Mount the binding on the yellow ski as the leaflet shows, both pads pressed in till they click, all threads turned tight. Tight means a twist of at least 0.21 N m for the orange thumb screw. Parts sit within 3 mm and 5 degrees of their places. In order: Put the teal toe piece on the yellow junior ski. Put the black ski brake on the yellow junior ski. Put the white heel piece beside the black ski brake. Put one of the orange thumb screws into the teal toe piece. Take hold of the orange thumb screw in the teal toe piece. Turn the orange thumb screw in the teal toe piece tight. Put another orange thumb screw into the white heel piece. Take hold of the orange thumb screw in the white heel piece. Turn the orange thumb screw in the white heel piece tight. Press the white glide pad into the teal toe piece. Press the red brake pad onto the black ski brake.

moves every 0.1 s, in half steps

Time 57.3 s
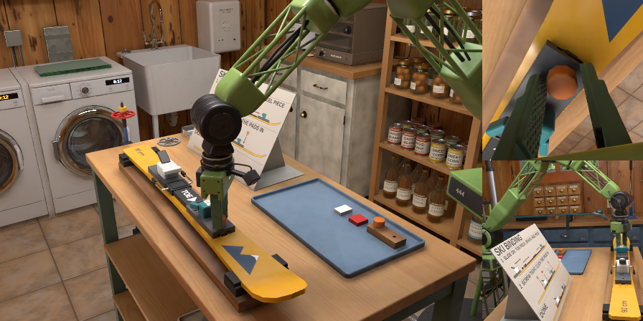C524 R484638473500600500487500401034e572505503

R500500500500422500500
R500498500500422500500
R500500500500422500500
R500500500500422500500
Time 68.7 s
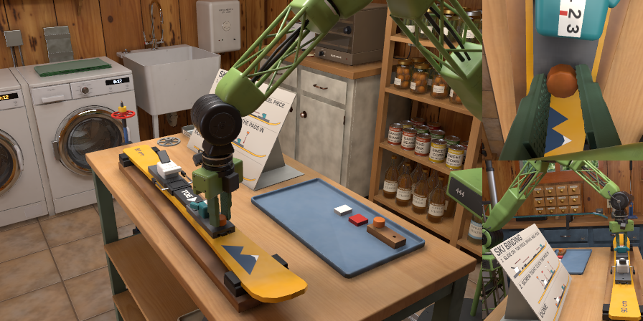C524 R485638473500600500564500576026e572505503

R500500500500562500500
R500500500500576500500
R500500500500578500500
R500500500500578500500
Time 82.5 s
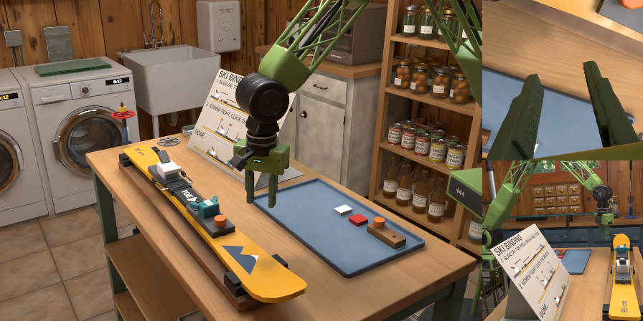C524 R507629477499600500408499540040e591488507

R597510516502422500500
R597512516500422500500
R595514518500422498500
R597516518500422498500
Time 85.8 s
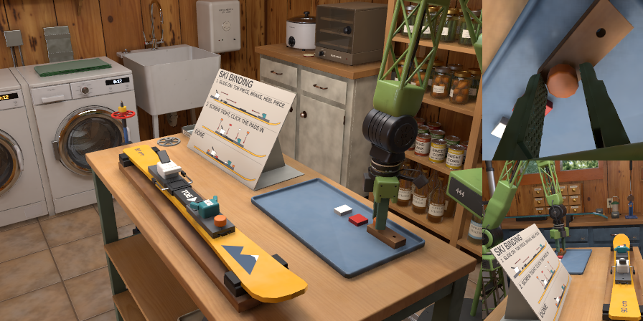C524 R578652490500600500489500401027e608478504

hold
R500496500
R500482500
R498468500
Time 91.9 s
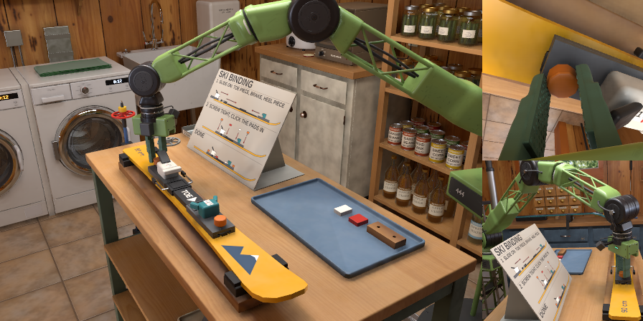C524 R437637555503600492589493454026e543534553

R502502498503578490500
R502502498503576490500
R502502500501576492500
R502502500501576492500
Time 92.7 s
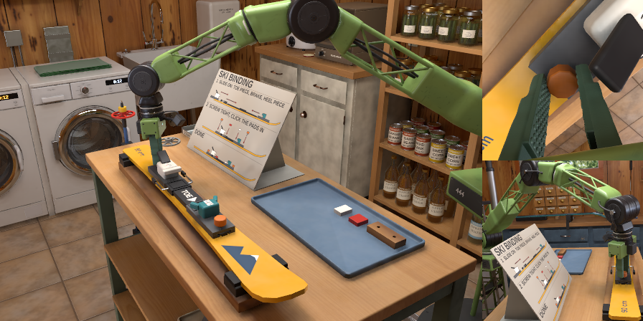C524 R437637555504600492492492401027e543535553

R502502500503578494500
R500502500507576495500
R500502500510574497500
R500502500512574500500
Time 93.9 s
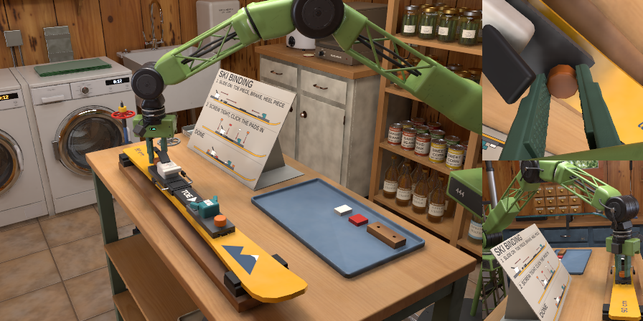C524 R437638556499600500401499510026e545531550

hold
R502500498500500498510
R502500498500500498508
hold
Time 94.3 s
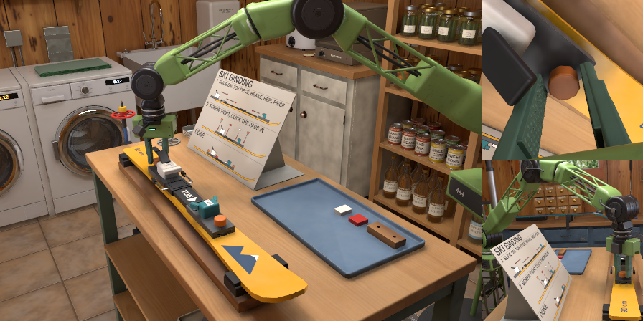C524 R437638555500600500401500511034e544532550

hold
R498500502500496500500
R500500502500472500500
R500500500500442500500
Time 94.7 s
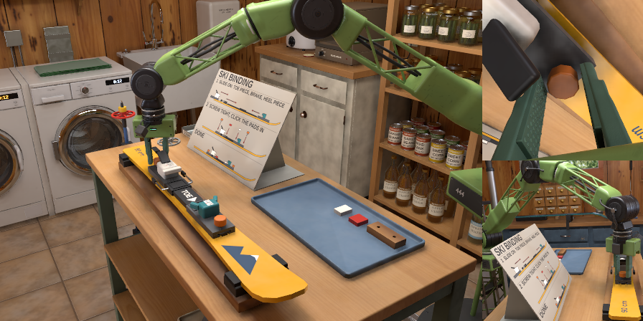C524 R437638555500600500400500502034e544532550

R500500500500426500500
R500502500498424500500
R500500500494428499500
R500500498490430497500
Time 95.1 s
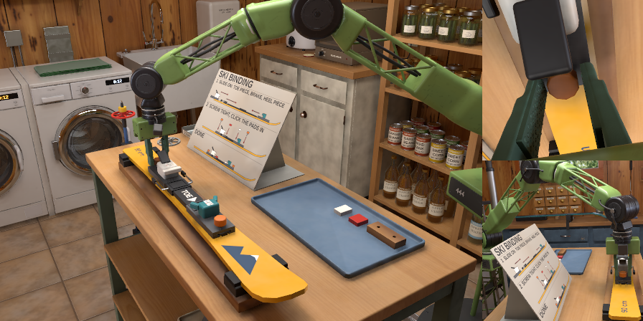C524 R437638555501600497418499443034e544532551

R502500498485432496500
R502500498479434495500
R502498498479432497500
R500502498482428500500
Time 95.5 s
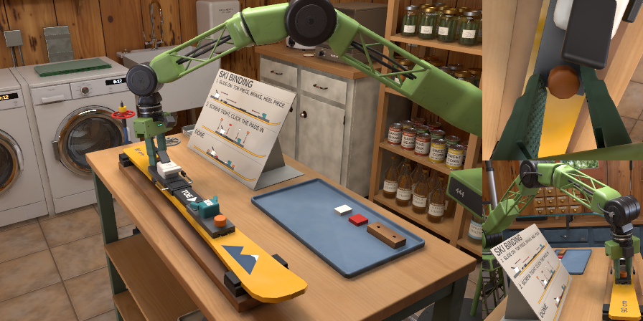C524 R437638555508599486458491410034e542537555

R502500498487426506500
R500500500489426509500
R500498500491426511500
R500502500494426513500
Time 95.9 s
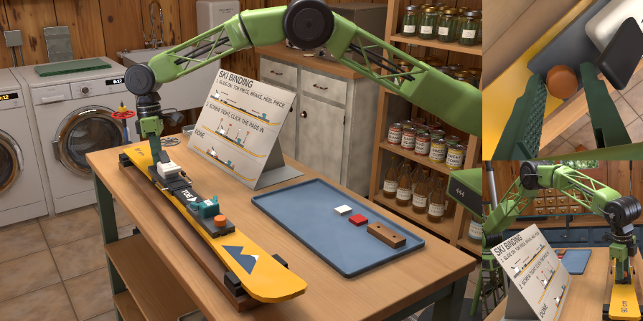C524 R437638555510598483514482403034e541539556

R500502500494426513500
R500498500492426513500
R500500500491426511500
R500500500493426511500
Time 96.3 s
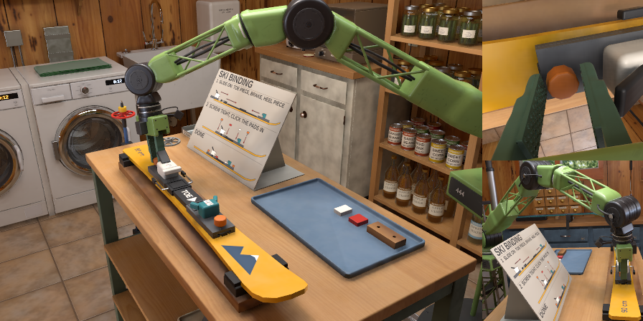C524 R438638555510598483565481427034e541539556

R500502500494426513500
R500500500494426513500
R500498500494426513500
R500502500496426513500
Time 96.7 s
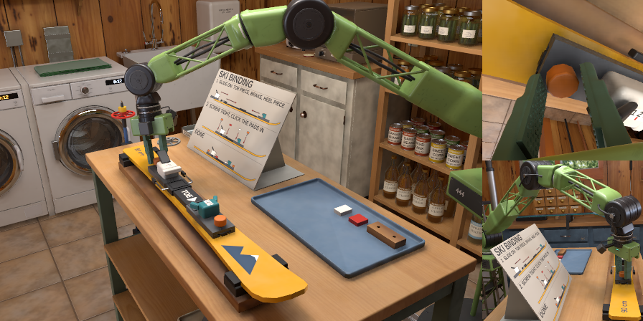C524 R437638555510598484596486475034e541539556

R500500502500426514500
R498500502508426517500
R498500502514424518500
R500498502516424516500
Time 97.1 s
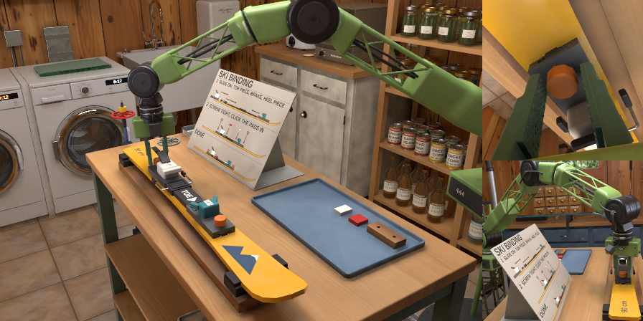C524 R437638555504600495595498531034e543535553

R498500502514426512500
R498500500507426507500
R500500500502424502500
R500500502500424500500
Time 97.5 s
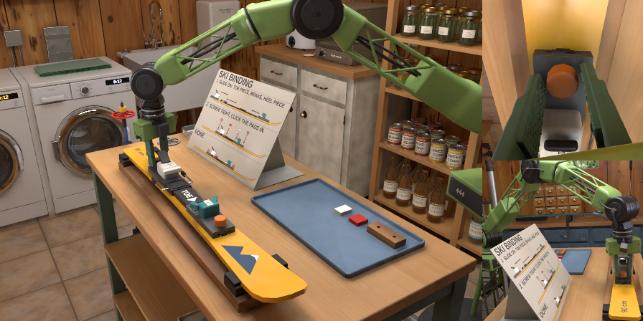C524 R437638555500600500568500573034e544532550

R500500500500440500500
R500500500500470500500
hold
hold
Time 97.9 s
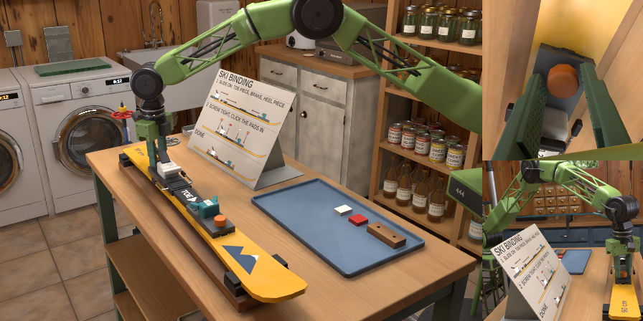C524 R437638555500600500546500589034e544532550

R500500500500500500484
hold
hold
hold
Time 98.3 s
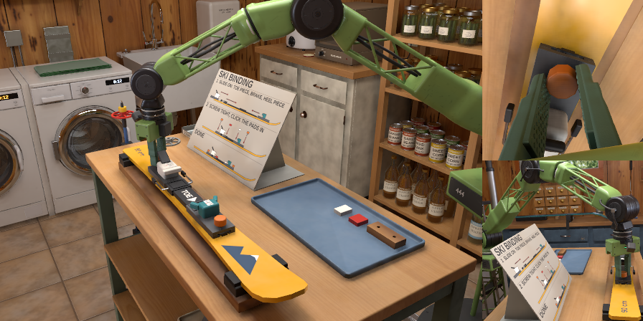C524 R437638555500600500545500589026e544532550

R500498500500504500500
R500498500500530500500
R500500500500558500500
R500500500500572500500
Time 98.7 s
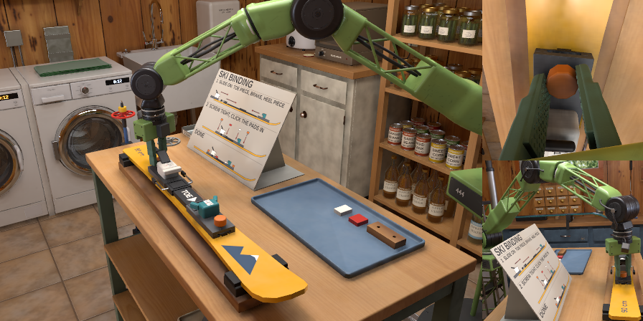C524 R437638555500600500569500572026e544532550

R500500500500576500500
R500500500498576498500
R500500500493576495500
R502500498493576493500
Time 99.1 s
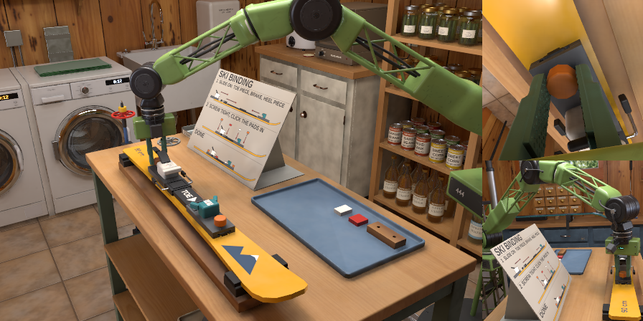C524 R437638555502600496598499522026e544533551

R502500498493576491500
R502500500494576489500
R502500500499574490500
R502500500503574490500
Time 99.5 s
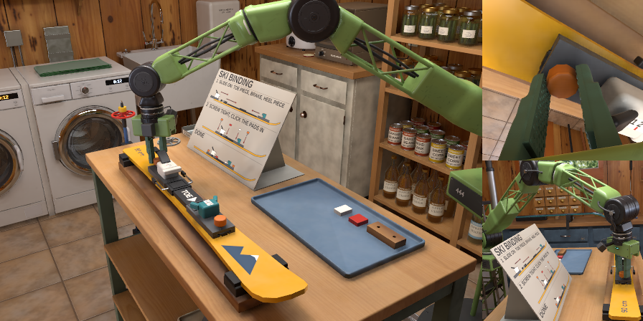C524 R437638555503600492594494465027e543534553

R502500500503576490500
R502500500503576490500
R502500500503576492500
R502500500501574492500
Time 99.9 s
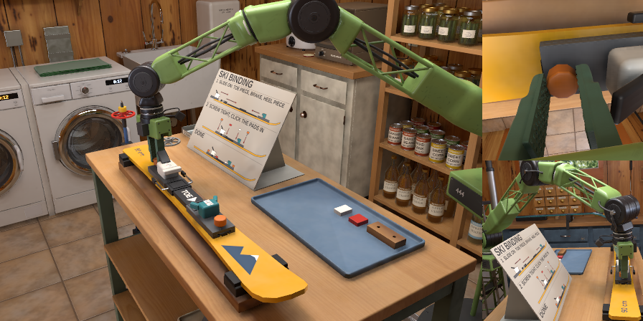C524 R437638555504600493559492420027e543534553

R502500500501574492500
R502500500501576492500
R502500500501576492500
R502500500501576492500
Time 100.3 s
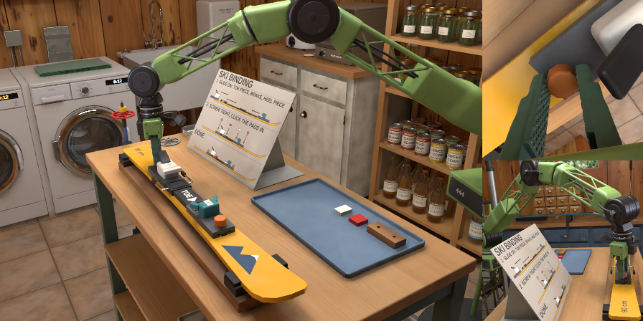C524 R437638555504600492505492400027e543535553

R502500500501576492500
R502500500503574494500
R502500500507574495500
R502500500510574499500
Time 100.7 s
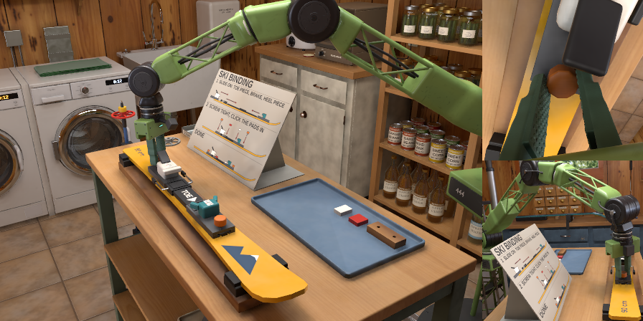C524 R437638555503600493450496413026e543534553

R500502500510574501500
R500502500510574501500
R500500500508574501500
R500500500506576501500
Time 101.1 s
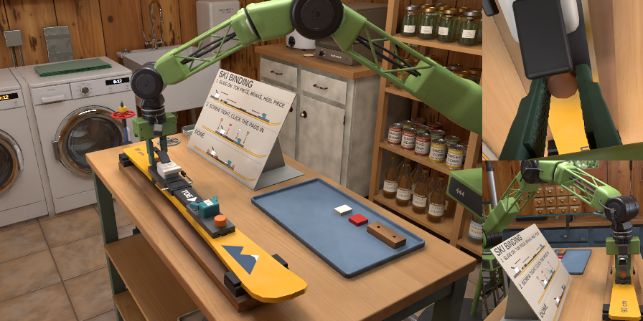C524 R437638556500600499411500454026e544532551

R502500500502576500500
R502500500500576500500
R500500500500574500500
R500500498500550500500
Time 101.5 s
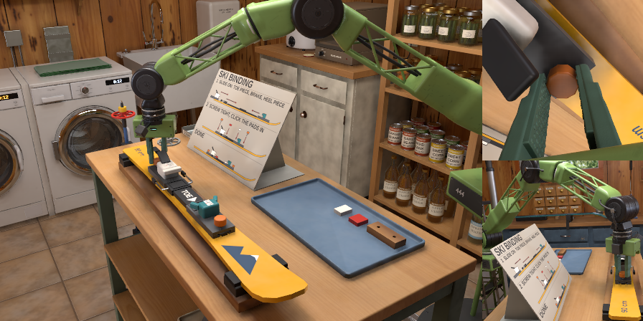C524 R437638556500600500400500507026e544532550

hold
hold
R500500500500500500510
R500500500500500500508
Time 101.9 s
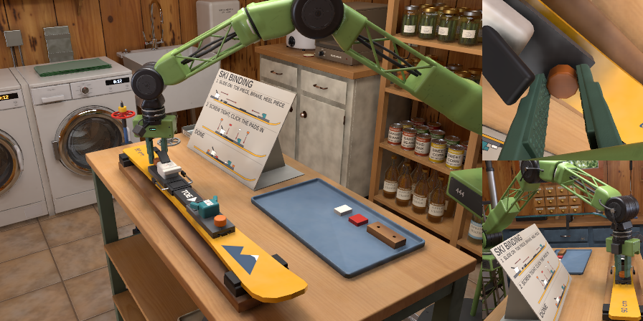C524 R437638556500600500401500511027e544532550

hold
R500500500
R500500500500498500500
R500500500500474500500
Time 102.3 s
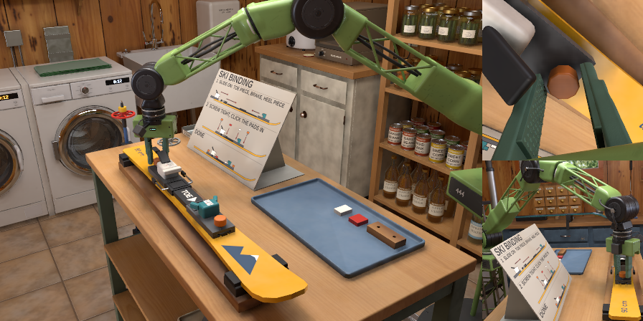C524 R437638555500600500400500508034e544532550

R500500500500444500500
R500500500500428500500
R500500500500424500500
R500500500496426499500
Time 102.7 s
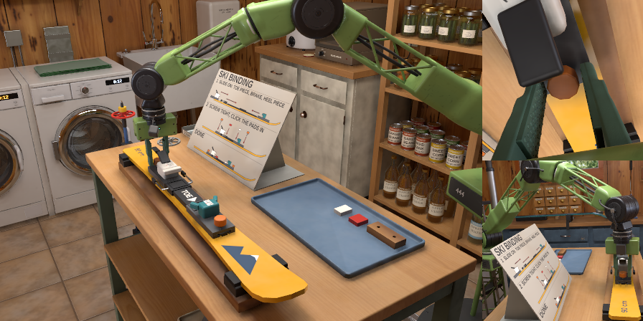C524 R437638555500600500411500455034e545532550

R500500498489430495500
R502500498485432494500
R502500498479434495500
R502498498477432497500
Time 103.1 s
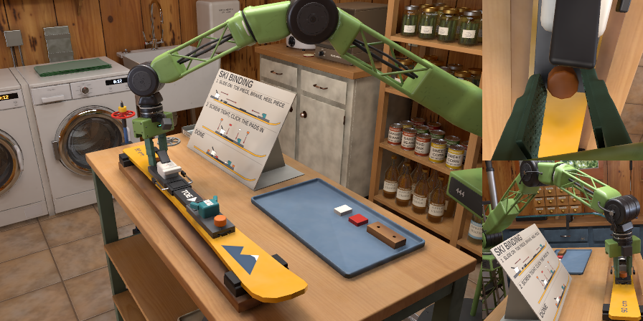C524 R437638555505599490439495421034e542535553

R500502498482430502500
R502502498487428506500
R502498500489426509500
R500500500491424511500
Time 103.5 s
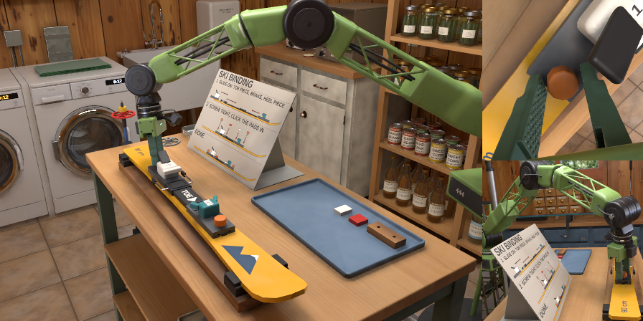C524 R438638555509598483497483401034e541538556

R500500500494426513500
R500500500494426513500
R500500500493426511500
R500500500493426511500
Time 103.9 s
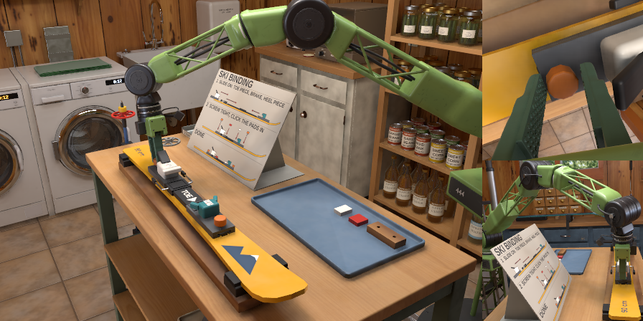C524 R437638555510598484552481417034e541539556

R500502500492426513500
R500500500492426513500
R500500500494426513500
R500500500494426513500
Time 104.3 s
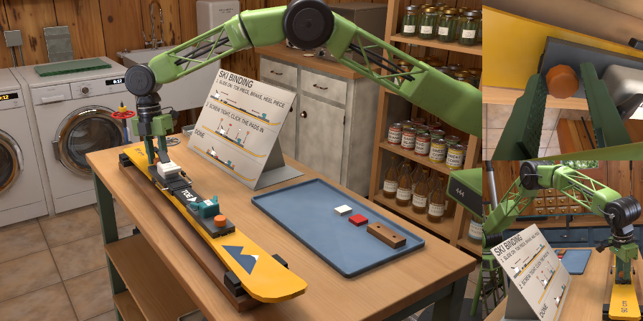C524 R437638555510598483587484453034e541539556

R500498502496426513500
R498500502500426514500
R498502500508426517500
R500500502514424518500
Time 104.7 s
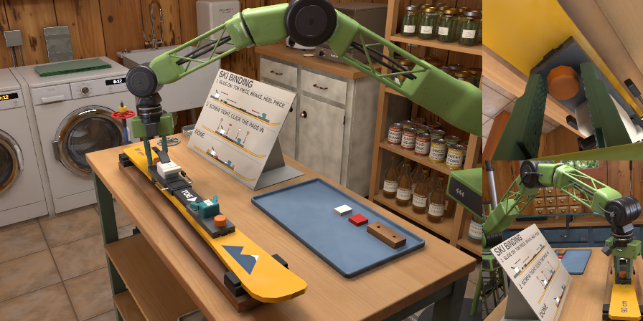C524 R437638555507599489600494508034e542537554

R500498502516424516500
R498500502514424512500
R498500500507424507500
R500498502502426504500
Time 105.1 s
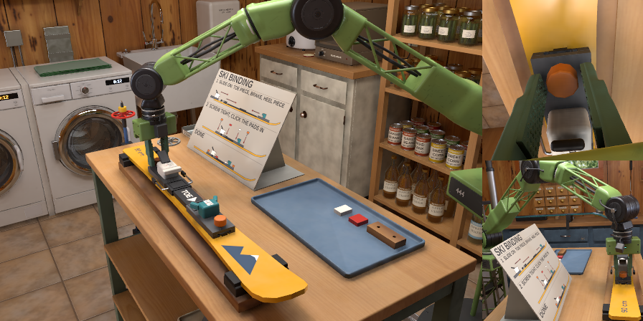C524 R437638555500600500579500561034e544532550

R500500502502426502500
R500500500500436500500
R498500498500466500500
hold
